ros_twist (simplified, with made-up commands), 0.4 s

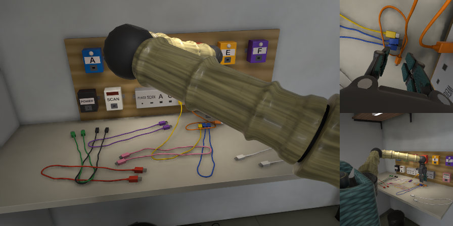R 272 -903 71, -7 1 -100, -12 -99 0, 42. Base. Camera 386 39 527, 6 -89 -44, -100 -6 -3

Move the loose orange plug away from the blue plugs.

twist: {linear: {x: 0.001, y: -0.005, z: -0.006}, angular: {x: 0.00, y: 0.00, z: -0.02}}
gripper: {position: 0.042}
cmd_vel: {linear: {x: 0.000, y: 0.000}, angular: {z: 0.000}}
